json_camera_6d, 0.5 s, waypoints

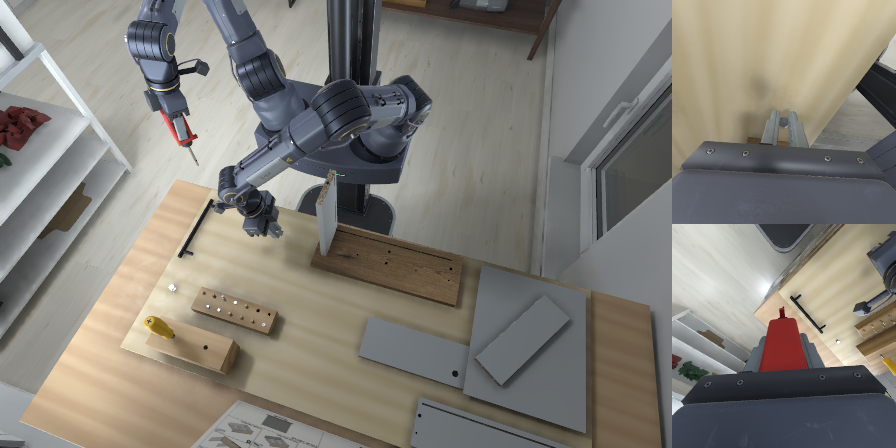R -383 -232 950, -10 56 82, 57 71 -41, 42. L -166 20 1073, 30 48 82, 14 -88 46, 12. Base. Camera 988, -2 -51 -86
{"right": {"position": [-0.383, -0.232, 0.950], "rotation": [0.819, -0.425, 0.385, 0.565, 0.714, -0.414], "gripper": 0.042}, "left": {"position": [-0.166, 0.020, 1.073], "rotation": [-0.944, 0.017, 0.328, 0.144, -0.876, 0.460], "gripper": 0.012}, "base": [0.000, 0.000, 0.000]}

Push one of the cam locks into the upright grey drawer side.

{"right": {"position": [-0.383, -0.233, 0.950], "rotation": [0.819, -0.425, 0.386, 0.565, 0.714, -0.413], "gripper": 0.032}, "left": {"position": [-0.107, 0.029, 1.069], "rotation": [-0.719, 0.029, 0.694, 0.259, -0.916, 0.307], "gripper": 0.000}, "base": [0.000, 0.000, 0.000]}
